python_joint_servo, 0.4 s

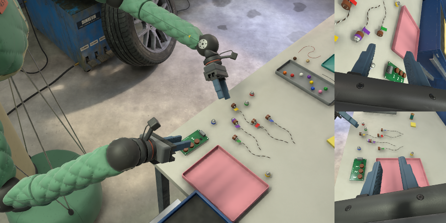R joints -4 22 28 123 -119 71 -51, 656 -479 258, 81 39 -43, 54 -78 32, 30. L joints 52 16 -68 75 -87 39 1, 866 -192 121, 15 -85 -50, -58 -48 66, 51. Torso joints 874. Camera 541 -1119 1141, 8 65 -75, 99 -14 -2
right.servo_j([-0.063, 0.378, 0.483, 2.153, -2.069, 1.246, -0.892])
right.gripper.move(0.030)
left.servo_j([0.913, 0.287, -1.184, 1.314, -1.516, 0.687, 0.017])
left.gripper.move(0.051)
torso.move(0.874)

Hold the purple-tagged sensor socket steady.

right.servo_j([-0.033, 0.376, 0.410, 2.164, -2.186, 1.235, -0.896])
left.servo_j([1.113, 0.208, -1.430, 1.233, -1.811, 0.859, -0.113])
left.gripper.move(0.047)
